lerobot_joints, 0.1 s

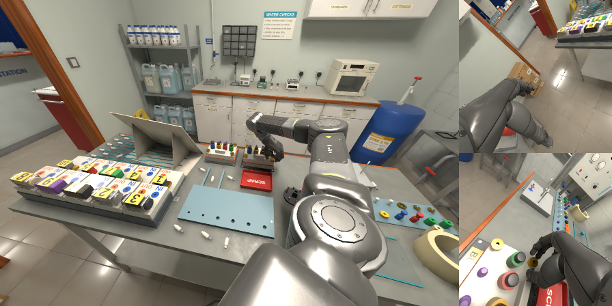R joints 82 79 -97 69 73 -106 145, 293 -669 76, 0 0 -100, -91 -42 0, 28, tips 14 25 124, 24 69 125, 6 68 125, -10 40 65, -21 39 59. L joints 66 108 -21 100 107 -95 4, 259 521 430, 0 0 -100, -100 0 0, 96, tips 15 12 123, 21 -106 124, 4 -106 125, -13 -107 122, -28 -104 102. Torso joints 330. Base. Head -48 38. Camera 55 -65 584, 52 -59 -62, -74 -67 1
{"right_j1.pos": 82.4, "right_j2.pos": 78.7, "right_j3.pos": -96.6, "right_j4.pos": 69.0, "right_j5.pos": 73.0, "right_j6.pos": -106.0, "right_j7.pos": 145.0, "right_grip.pos": 30, "right_thumb_x.pos": 14.2, "right_thumb_y.pos": 25.2, "right_thumb_z.pos": 123.9, "right_index_x.pos": 24.0, "right_index_y.pos": 68.5, "right_index_z.pos": 125.4, "right_middle_x.pos": 6.4, "right_middle_y.pos": 68.5, "right_middle_z.pos": 125.3, "right_ring_x.pos": -9.5, "right_ring_y.pos": 39.9, "right_ring_z.pos": 64.7, "right_little_x.pos": -21.4, "right_little_y.pos": 39.2, "right_little_z.pos": 59.1, "left_j1.pos": 66.1, "left_j2.pos": 108.2, "left_j3.pos": -21.0, "left_j4.pos": 100.4, "left_j5.pos": 107.4, "left_j6.pos": -95.3, "left_j7.pos": 3.6, "left_grip.pos": 100, "left_thumb_x.pos": 15.1, "left_thumb_y.pos": 12.0, "left_thumb_z.pos": 123.1, "left_index_x.pos": 21.1, "left_index_y.pos": -105.7, "left_index_z.pos": 124.2, "left_middle_x.pos": 4.0, "left_middle_y.pos": -106.2, "left_middle_z.pos": 125.3, "left_ring_x.pos": -12.5, "left_ring_y.pos": -106.9, "left_ring_z.pos": 121.5, "left_little_x.pos": -28.1, "left_little_y.pos": -104.4, "left_little_z.pos": 102.2, "t1.pos": 330.1, "forward.pos": 0.0, "left.pos": 0.0, "turn_left.pos": 0.0, "pan.pos": -48.2, "tilt.pos": 37.6}

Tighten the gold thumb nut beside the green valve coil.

{"right_j1.pos": 82.4, "right_j2.pos": 78.8, "right_j3.pos": -96.6, "right_j4.pos": 69.0, "right_j5.pos": 73.0, "right_j6.pos": -106.0, "right_j7.pos": 145.0, "right_grip.pos": 30, "right_thumb_x.pos": 14.4, "right_thumb_y.pos": 24.9, "right_thumb_z.pos": 123.9, "right_index_x.pos": 23.7, "right_index_y.pos": 68.7, "right_index_z.pos": 125.5, "right_middle_x.pos": 6.7, "right_middle_y.pos": 68.5, "right_middle_z.pos": 125.2, "right_ring_x.pos": -9.5, "right_ring_y.pos": 39.9, "right_ring_z.pos": 66.4, "right_little_x.pos": -20.8, "right_little_y.pos": 39.2, "right_little_z.pos": 59.3, "left_j1.pos": 66.1, "left_j2.pos": 108.2, "left_j3.pos": -21.0, "left_j4.pos": 100.4, "left_j5.pos": 107.4, "left_j6.pos": -95.3, "left_j7.pos": 3.6, "left_grip.pos": 100, "left_thumb_x.pos": 15.1, "left_thumb_y.pos": 12.0, "left_thumb_z.pos": 123.1, "left_index_x.pos": 21.1, "left_index_y.pos": -105.6, "left_index_z.pos": 124.2, "left_middle_x.pos": 4.0, "left_middle_y.pos": -106.2, "left_middle_z.pos": 125.3, "left_ring_x.pos": -12.5, "left_ring_y.pos": -106.9, "left_ring_z.pos": 121.5, "left_little_x.pos": -28.1, "left_little_y.pos": -104.4, "left_little_z.pos": 102.2, "t1.pos": 330.1, "forward.pos": 0.0, "left.pos": -0.1, "turn_left.pos": 0.0, "pan.pos": -48.1, "tilt.pos": 37.5}
